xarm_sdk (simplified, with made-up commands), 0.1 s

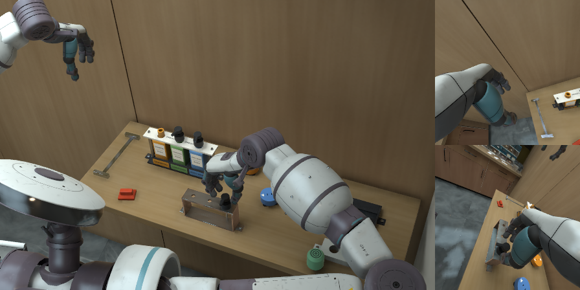R 528 -269 132, 0 0 -100, 46 89 0, 41, tips 21 28 153, 34 89 154, 8 89 155. L 740 178 375, 0 0 -100, -100 0 0, 64, tips 21 -16 153, 34 -100 155, 9 -100 155. Camera -487 -535 1301, 70 19 -68, 20 -98 -7
right.set_servo_cartesian([527.8, -268.8, 132.4, 179.9, 0.1, 152.8])
right.set_gripper_position(289)
right.move_thumb(21.1, 27.8, 152.9)
right.move_index(34.2, 88.6, 154.2)
right.move_middle(8.5, 88.7, 154.7)
left.set_servo_cartesian([740.5, 177.8, 375.3, -180.0, 0.0, -90.0])
left.set_gripper_position(458)
left.move_thumb(21.1, -15.6, 153.0)
left.move_index(33.8, -100.1, 154.8)
left.move_middle(9.1, -100.2, 154.7)

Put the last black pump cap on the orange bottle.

right.set_servo_cartesian([527.8, -268.8, 124.3, 179.9, 0.2, 152.7])
right.move_thumb(21.1, 27.3, 152.9)
right.move_middle(8.5, 88.8, 154.7)
left.set_servo_cartesian([740.5, 178.0, 375.2, -180.0, 0.0, -90.0])
left.set_gripper_position(459)
left.move_thumb(21.2, -15.4, 152.9)
left.move_index(33.8, -100.3, 154.8)
left.move_middle(9.0, -100.4, 154.9)
